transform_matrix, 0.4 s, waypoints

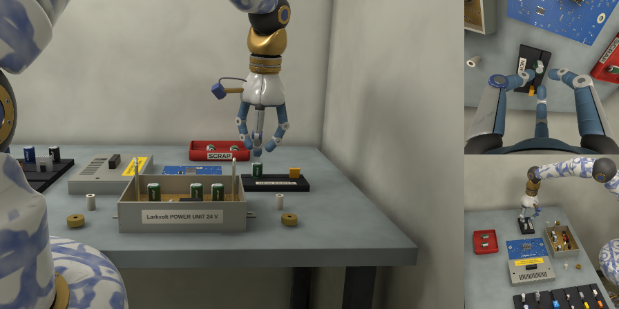R 613 -131 81, 11 6 -99, 99 8 12, 27, tips 0 -21 147, 19 11 147, -19 11 147. Base. Camera -151 -278 274, 93 25 -26, 26 -97 2
matrix: -0.084 0.990 0.112 0.613 0.995 0.078 0.059 -0.131 0.050 0.116 -0.992 0.081; gripper: 0.027; thumb: 0.000 -0.021 0.147; index: 0.019 0.011 0.147; middle: -0.019 0.011 0.147
base: 0.000 0.000 0.000

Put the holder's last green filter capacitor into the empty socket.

matrix: -0.303 0.953 0.000 0.613 0.953 0.303 -0.003 -0.131 -0.003 -0.001 -1.000 0.075; gripper: 0.028; middle: -0.019 0.011 0.146
